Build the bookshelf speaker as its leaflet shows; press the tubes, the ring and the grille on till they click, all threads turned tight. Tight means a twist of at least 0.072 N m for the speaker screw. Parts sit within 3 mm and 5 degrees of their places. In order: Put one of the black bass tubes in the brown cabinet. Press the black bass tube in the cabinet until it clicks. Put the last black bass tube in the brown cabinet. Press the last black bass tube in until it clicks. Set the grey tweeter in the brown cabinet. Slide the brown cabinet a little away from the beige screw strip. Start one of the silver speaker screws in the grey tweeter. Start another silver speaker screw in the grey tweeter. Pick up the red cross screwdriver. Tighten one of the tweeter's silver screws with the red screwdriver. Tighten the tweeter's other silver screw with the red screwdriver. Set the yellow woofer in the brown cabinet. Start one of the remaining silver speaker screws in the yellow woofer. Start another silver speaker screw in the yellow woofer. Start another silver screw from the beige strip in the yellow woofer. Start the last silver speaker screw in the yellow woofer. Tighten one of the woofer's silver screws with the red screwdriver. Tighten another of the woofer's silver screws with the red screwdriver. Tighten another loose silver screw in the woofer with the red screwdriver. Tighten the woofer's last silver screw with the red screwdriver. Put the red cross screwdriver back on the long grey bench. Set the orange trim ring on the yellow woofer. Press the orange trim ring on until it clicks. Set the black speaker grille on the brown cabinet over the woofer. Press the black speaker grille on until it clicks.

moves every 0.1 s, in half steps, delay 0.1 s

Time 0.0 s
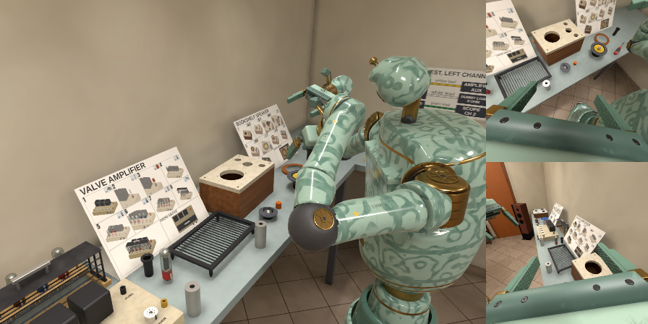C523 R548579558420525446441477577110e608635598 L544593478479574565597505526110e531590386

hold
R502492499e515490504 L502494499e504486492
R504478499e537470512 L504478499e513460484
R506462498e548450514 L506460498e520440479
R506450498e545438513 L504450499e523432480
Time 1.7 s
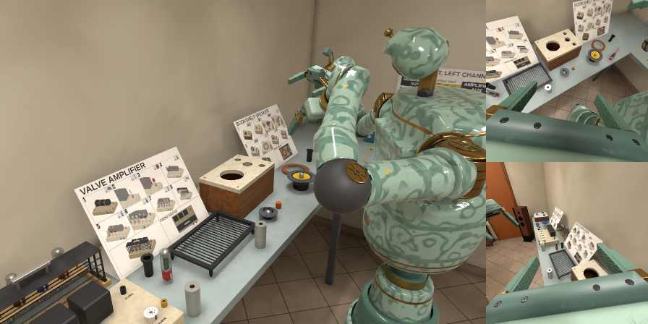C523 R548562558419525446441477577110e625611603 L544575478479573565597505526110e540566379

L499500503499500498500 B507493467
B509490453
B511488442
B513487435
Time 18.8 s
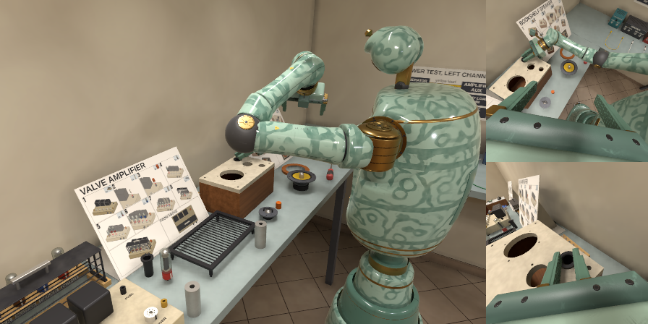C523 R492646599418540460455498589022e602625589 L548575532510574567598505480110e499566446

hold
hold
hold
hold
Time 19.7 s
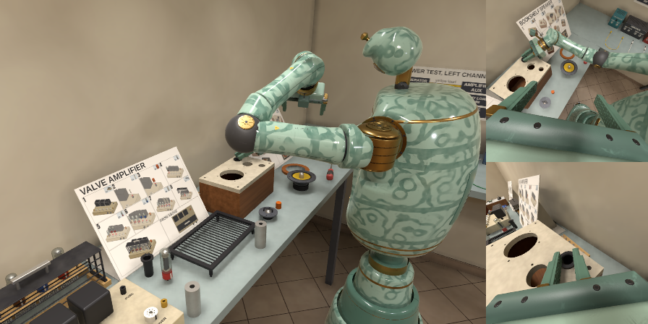C523 R492646599418541460455498589022e602625589 L547575531510574567598504481110e499566446

R530452506 L429538464479464490500
R557446511502500499503 L420546450476456492492
R585460518502500499500 L417550447476452492500
R601470525502498499505e584520527 L415552448476450492480
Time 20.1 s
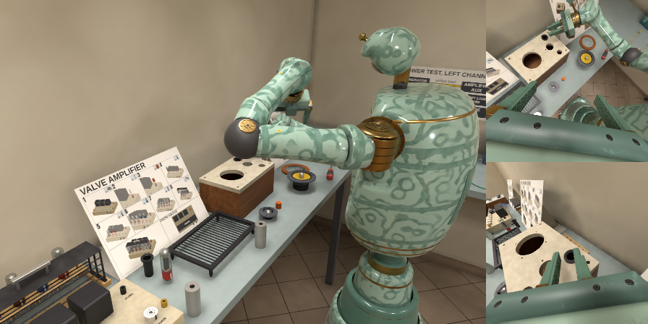C523 R501637602419544461456498590025e609627594 L531584523498583555600496509102e500565436

R606476527e589518523 L411554449477448496500
R608476527500498500505e591512522 L411556448480448499488
R609476524 L415556448481448501500
R609476524498498501505 L415556448484446502489
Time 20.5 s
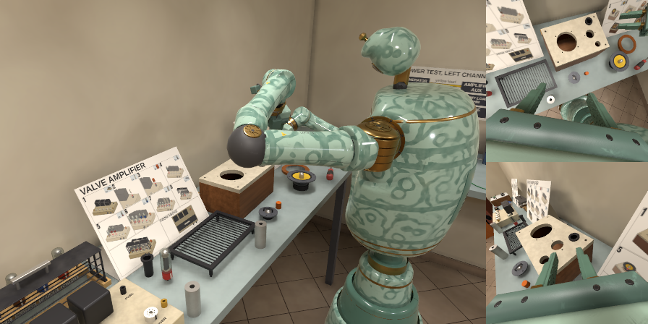C523 R524632608419544462456497590035e628630599 L512596512484591538589497546078e502566426

R608476527 L413556449484446504500
R608476527500498500500 L415556448485448505488
R608476527e587486504 L416556450488448509500
R607476525e582484498 L418556449490448512493
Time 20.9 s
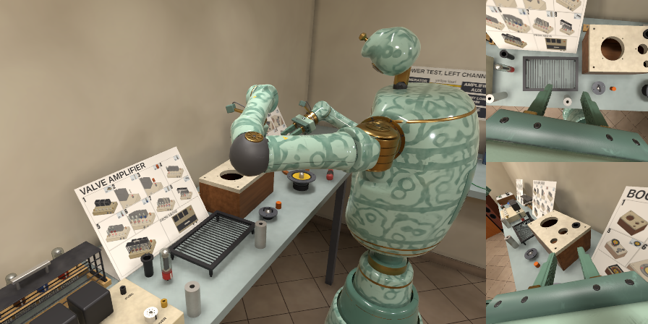C523 R547627614419544462456498590040e649629602 L494609501470594518564506577055e503568421

R607476525e582480496 L418556449492448514500
R608476527e581478494 L416558450493448515500
R606480527e575478490 L416556450494450517500
R599482526500498500500 L416556450494450519500
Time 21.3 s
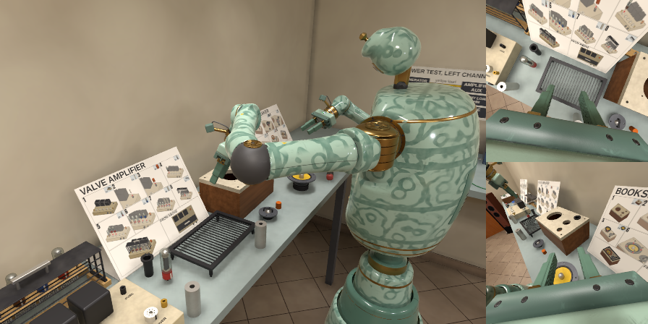C523 R570622619419544462456498590040e667625601 L476621490458591498529515594048e503573419

R582486519 L416556450495450521500
R558492513 L418554449496452525500
R531496508 L418554451499454526500
L416554452500454528500
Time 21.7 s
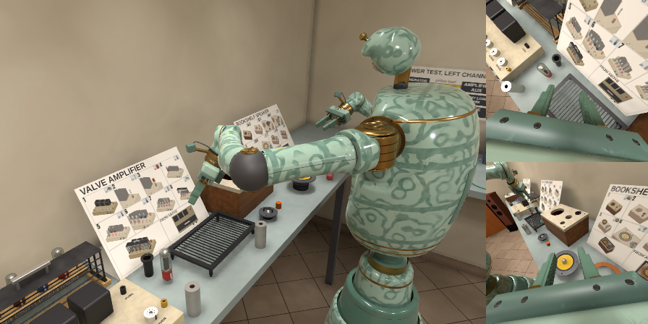C523 R586620623419544461456498590040e678622598 L458633478449583478491520597048e503578421

R503498501 L416554452500454530500
L419552453499458532500
L421554452500460536500
L424554455502462535500
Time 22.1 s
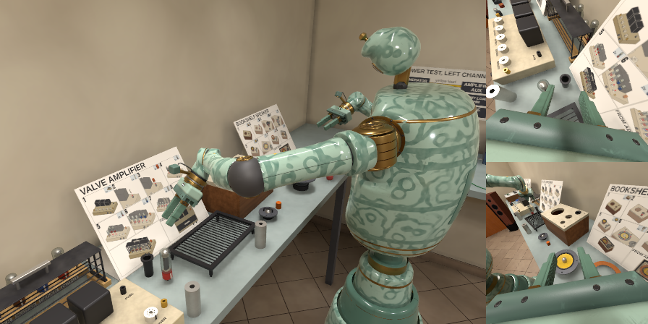C523 R586619624419544461456498590040e679621598 L440645468443571459455515588048e502585427

L432560461503468533500
L447564471501476527500
L468560482500486517500
L487550494501494508500
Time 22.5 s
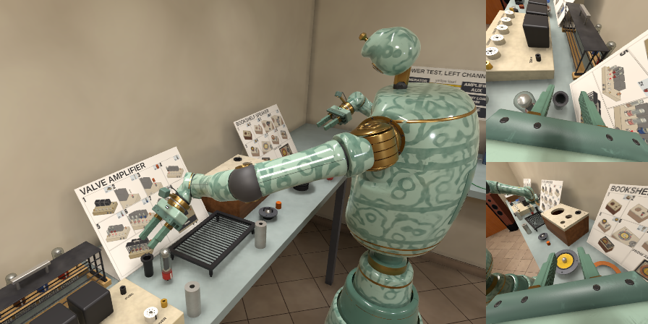C523 R586620624419544461456498590040e679621598 L426658459440559446434502575048e502594438

L496528501
hold
hold
hold
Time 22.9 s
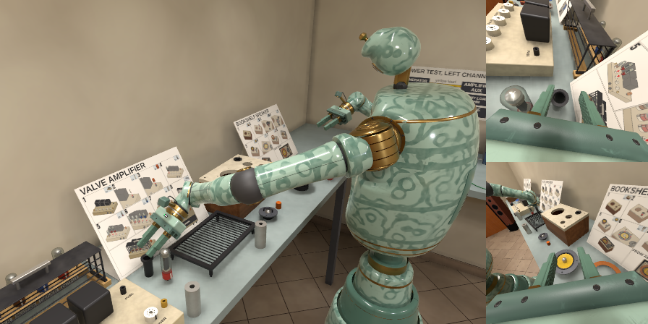C523 R586620624419544461456498590040e679621598 L425663459439557445433500574048e503598442

L505512490500502500500e500498494
L508524482
L507528485
L504526494
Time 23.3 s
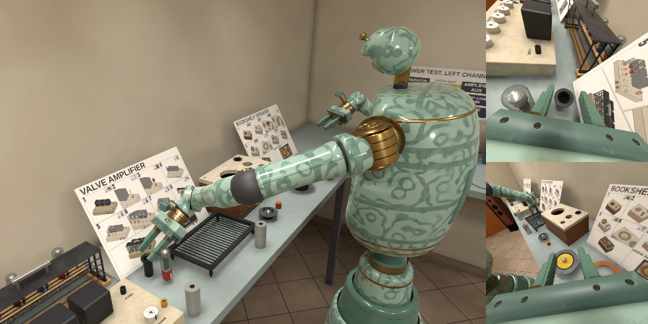C523 R586620624419544461456498590040e679621598 L426666457439557446434500575048e503598441

L500514500
L501504502
hold
L502498499500500500480
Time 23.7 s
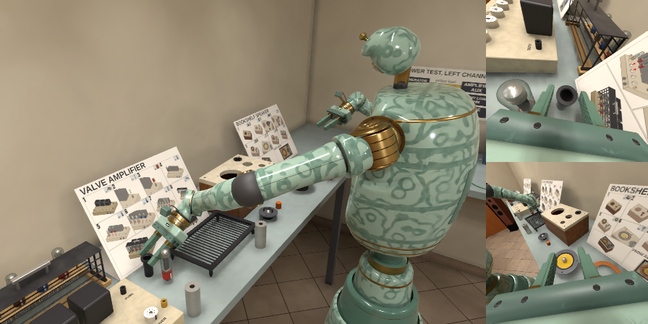C523 R586620624419544461456498590040e679621598 L427669456439557446434500575048e503600442

hold
hold
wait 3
L500472500
L503444503500502500500
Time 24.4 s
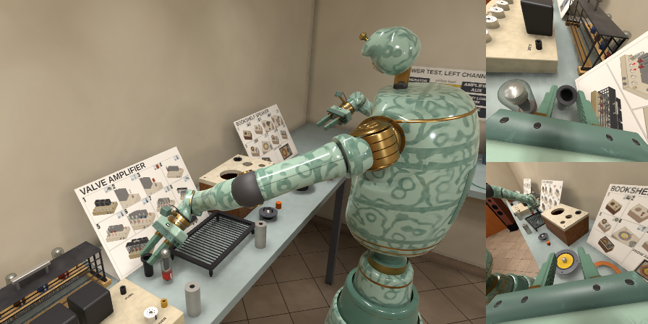C523 R586620624419544461456498590040e679621598 L427669456439557446434500575036e503600442

L512432517502508495500
L524436532501514491500
L542448557503526484500
L557460579503536480500e496466476
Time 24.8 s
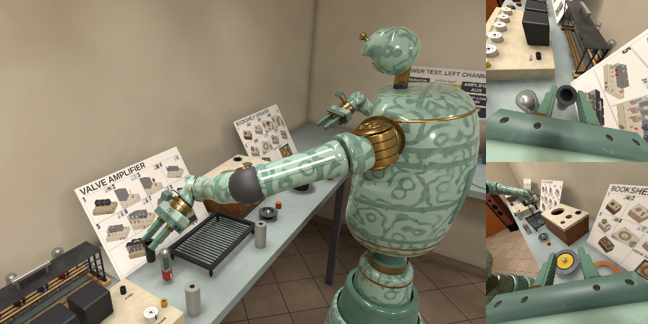C523 R586619624419544461456498590040e679621598 L429656460438560450438502579036e502593434

L564466587505540479500e496470484
L565470589505542479500e497476491
L568470592504544482500
L568470592505546483500
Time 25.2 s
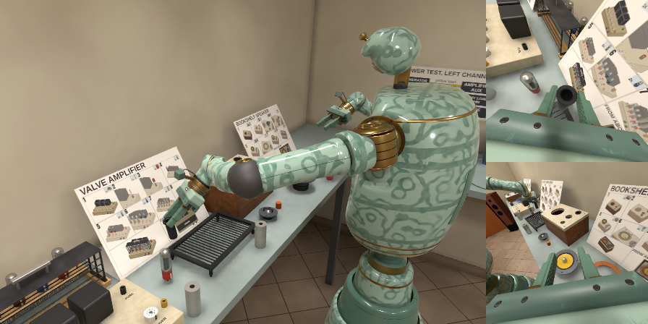C523 R586620624419544461456498590040e679621598 L442648478436571471464506593036e501587430

L568470592505546485500
L568470592505548485500
L568470594504548488500
L568468594505548492500
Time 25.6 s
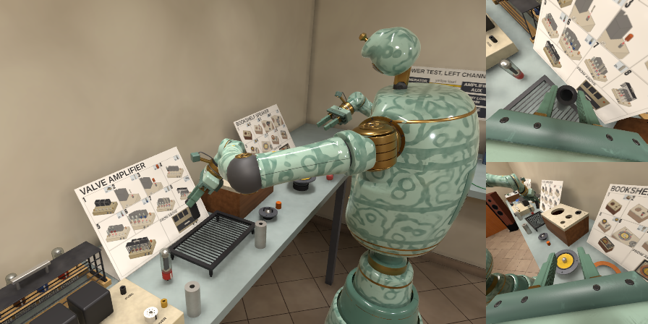C523 R586620624419544461456498590040e679621598 L457642498438578495499505600036e501584431

L570468594507548495500
L570466592509548495500
L570466592509548497500e496488529
L570468592509548501500
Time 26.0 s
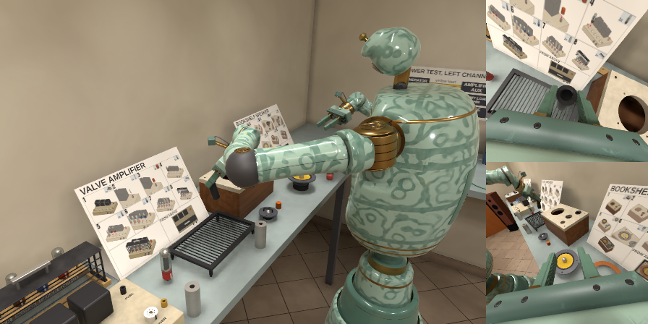C523 R586620624419544461456498590040e679621598 L472635518445581520534500594036e500583436

L570474594510548503500
L572480593512548504500
L572482593513548506500
L572482593514548508500
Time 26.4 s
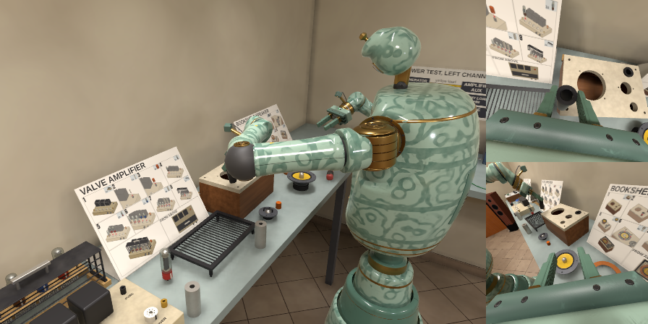C523 R586620624419544461456498590040e679621598 L487629539455578544565495576036e499582444

L572484593515546512500
L574484592517546513500
L574484592517546513500
L571486589518544515500
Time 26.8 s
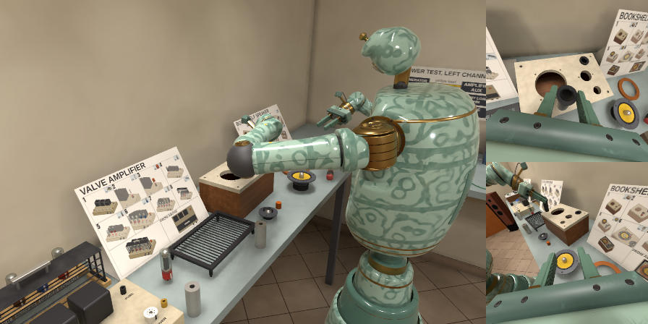C523 R586620624419544461456498590040e679621598 L502625559469569565587495548036e500586454

L559502574516534513500
L545518554512524510500
L526534531508514505500
L510542511505508502500
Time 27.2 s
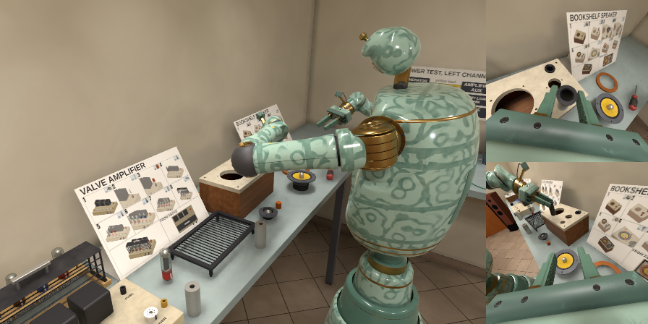C523 R586620624419544461456498590040e679621598 L515625575481559578597500523036e503590464

L501528502
L500510500
hold
hold
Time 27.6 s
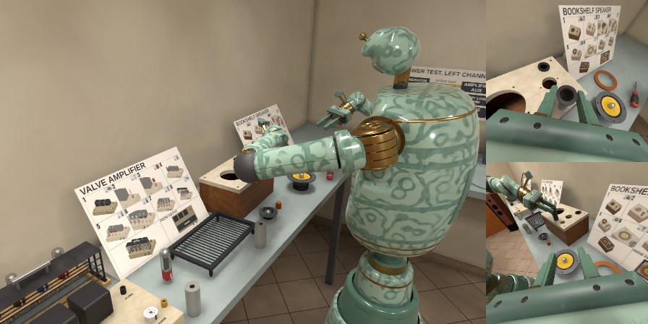C523 R586620624419544461456498590040e679621598 L517631577484557580598500520036e504595464

L501500521
L502504542
R500500500 L503506544498498501500
L503506533
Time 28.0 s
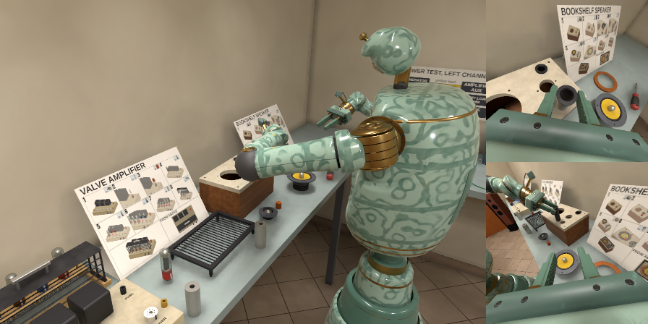C523 R586619624419544461456498590040e679621598 L517632582484557580598500520036e505595469

L502504516
L499506504500500500500
L500508500
L502510499
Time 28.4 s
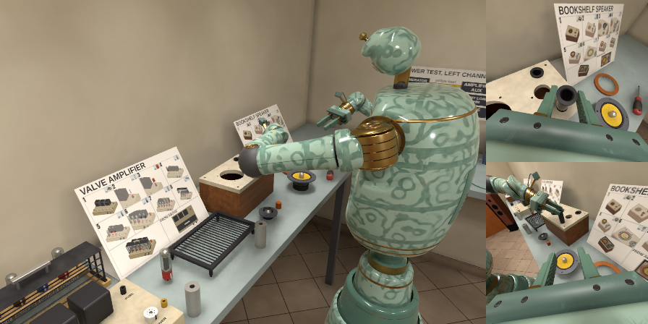C523 R586620624419544461456498590040e679621598 L517633586483558580598501521036e507595473

hold
L499502498
hold
hold
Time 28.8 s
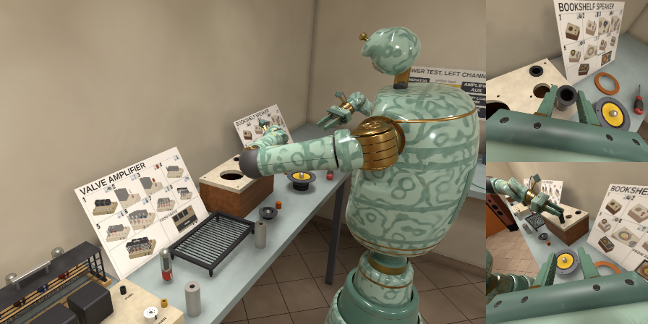C523 R586620624419544461456498590040e679621598 L517635586483558580598500521036e507596473

L502506499500502500500
L504514499
L502522499
L502526499
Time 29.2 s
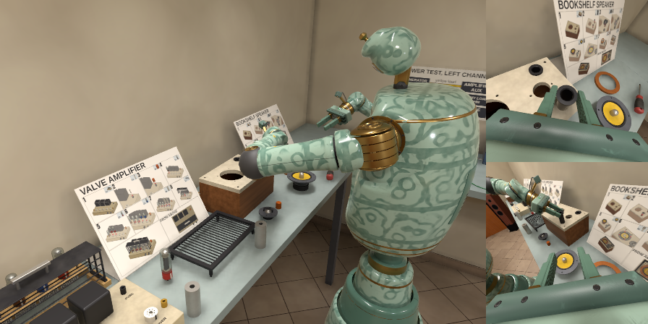C523 R586620624419544461456498590040e679621598 L518637586484558580598500520036e507597473

L502530499
L500530500
L500526500
L501522497
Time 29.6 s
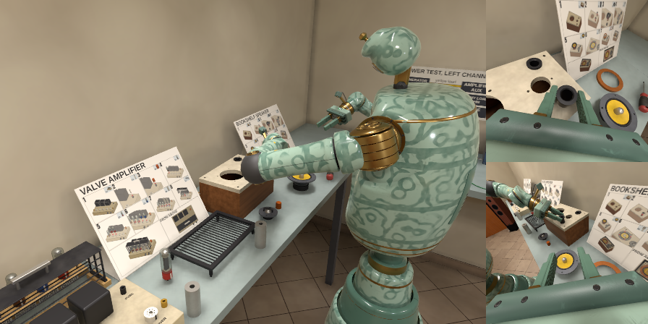C523 R586620624419544461456498590040e679621598 L518643586484558580598500520036e509601473

L501516497
L499512498499500498500
L500506500
hold
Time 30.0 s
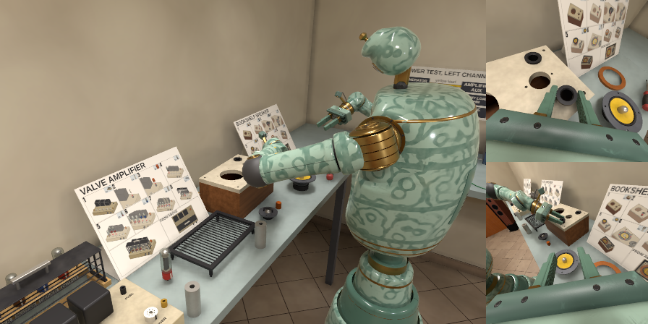C523 R586620624419544461456498590040e679621598 L518647586484558580598500520036e510603473

hold
L502500499500500500511
hold
hold
hold
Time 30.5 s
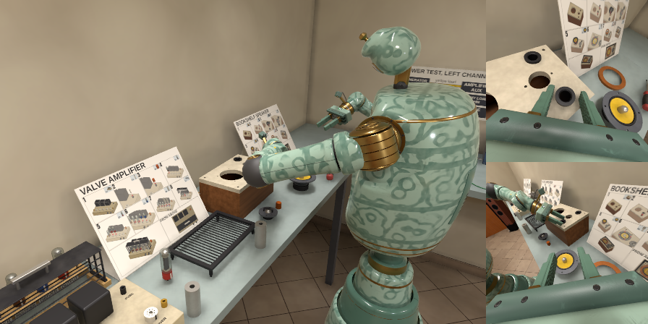C523 R586620624419544461456498590040e679621598 L518647586484558580598500520047e510603473

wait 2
L500494500
L499488498
L499488498
L499492498
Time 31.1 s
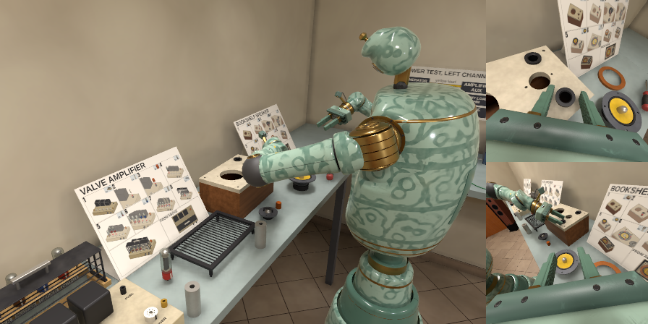C523 R586620624419544461456498590040e679621598 L518646586484558580598500520047e509602473

L498494501
hold
hold
L502500499500500500474
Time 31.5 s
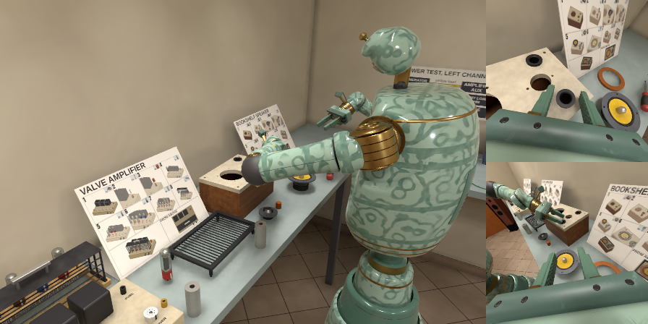C523 R586620624419544461456498590040e679621598 L517645586484558580598500520047e509601473

hold
hold
hold
hold
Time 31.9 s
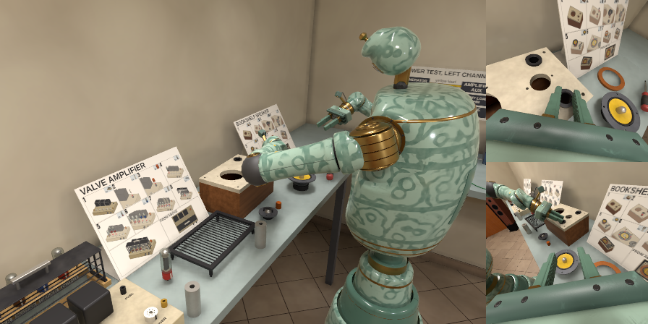C523 R586620624419544461456498590040e679621598 L518645586484558580598500520021e509601473

hold
L499502498
L499506498
L499512498
L502516499
L502522499
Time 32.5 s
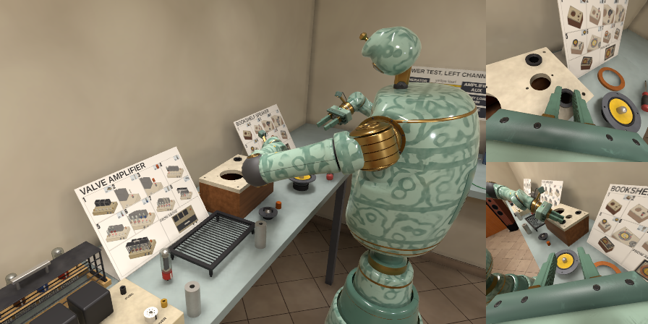C523 R586619623419544461456498590040e679621598 L517646586484558580598500520021e509602473

L499526498
L497530497
L497532497
L497532499
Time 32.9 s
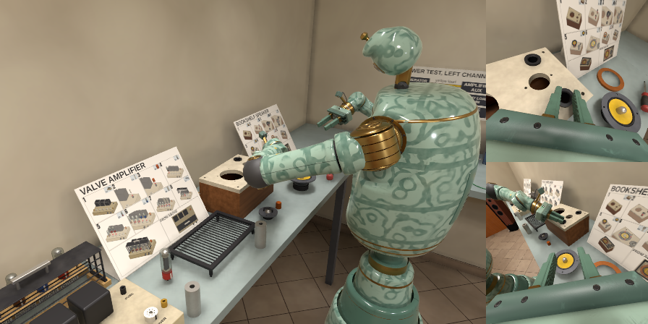C523 R586619623419544461456498590040e679621598 L518646586484556581598500519021e510603473

L497534499
hold
hold
L497536497
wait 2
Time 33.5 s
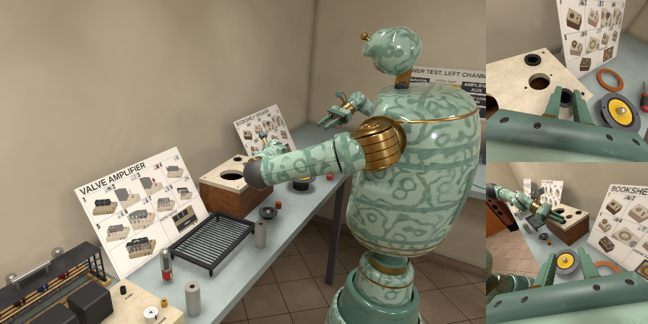C523 R587619623419544461456498590040e679621598 L518646586484555582598500519021e510604472

L498506494491498499500
L498478488491496499500
L500462477494492500500
L506462457499486503532
L508482433501478504500
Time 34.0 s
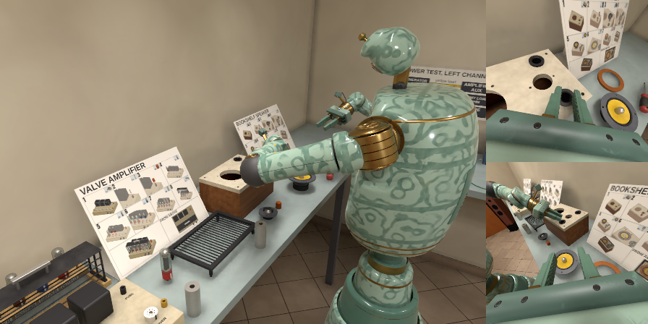C523 R586620624419544461456498590040e679621598 L518642583482558579597500522021e508601471

L509498414503470503540
L508506405503466503530
L509512403503466503500
L509530409506470504500
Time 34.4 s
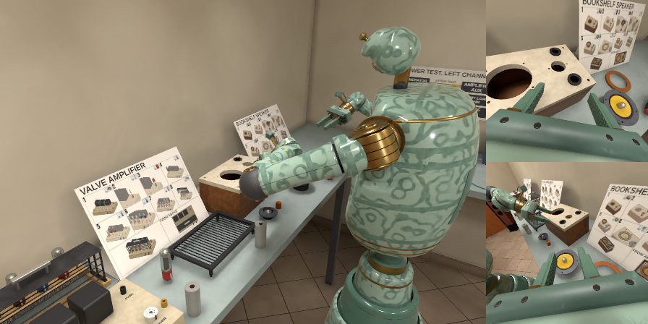C523 R586620624419544461456498590040e679621598 L520640566465556575591502541083e508608460

L509550420506474504500
L507568431505478502500
L505578438503480503500
L506584447503482503500
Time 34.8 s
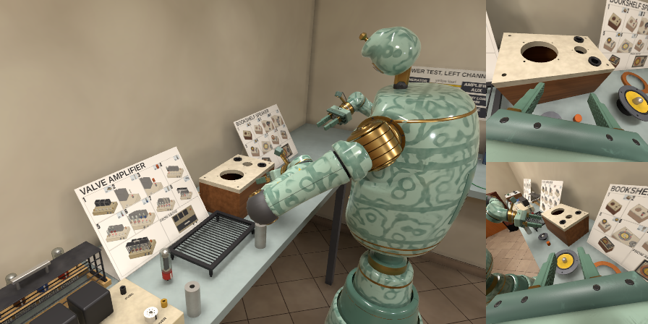C523 R586620624419544461456498590040e679621598 L521650549449552569581502558083e513619449

L506580457503486503500
L505568473503492501500
L503550484
L500526494
